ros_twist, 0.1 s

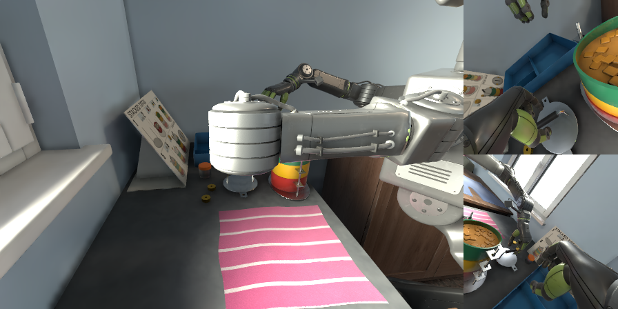R 518 39 203, 4 42 -91, 9 90 42, 34, tips 15 22 125, 21 72 125, 4 72 125, -12 72 122, -28 74 109. L 464 243 73, 0 0 -100, -82 57 0, 22, tips 15 -21 124, 15 -73 125, 6 -44 74, -10 -40 66, -21 -39 60. Base. Camera -31 707 420, 69 -59 -41, -65 -76 -1

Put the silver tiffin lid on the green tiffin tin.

right_twist: {linear: {x: 0.000, y: 0.000, z: 0.000}, angular: {x: 0.00, y: 0.00, z: 0.00}}
right_gripper: {position: 0.034}
right_thumb: {thumb_x: 0.000, thumb_y: 0.000, thumb_z: 0.000}
right_index: {index_x: 0.000, index_y: 0.000, index_z: 0.000}
right_middle: {middle_x: 0.000, middle_y: 0.000, middle_z: 0.000}
right_ring: {ring_x: 0.000, ring_y: 0.000, ring_z: 0.000}
right_little: {little_x: 0.000, little_y: 0.000, little_z: 0.000}
left_twist: {linear: {x: 0.000, y: 0.001, z: -0.041}, angular: {x: 0.00, y: 0.00, z: 0.00}}
left_gripper: {position: 0.015}
left_thumb: {thumb_x: 0.000, thumb_y: 0.000, thumb_z: 0.000}
left_index: {index_x: 0.000, index_y: 0.000, index_z: 0.000}
left_middle: {middle_x: 0.000, middle_y: 0.000, middle_z: 0.000}
left_ring: {ring_x: 0.000, ring_y: 0.000, ring_z: 0.000}
left_little: {little_x: 0.000, little_y: 0.000, little_z: 0.000}
cmd_vel: {linear: {x: 0.000, y: 0.000}, angular: {z: 0.00}}
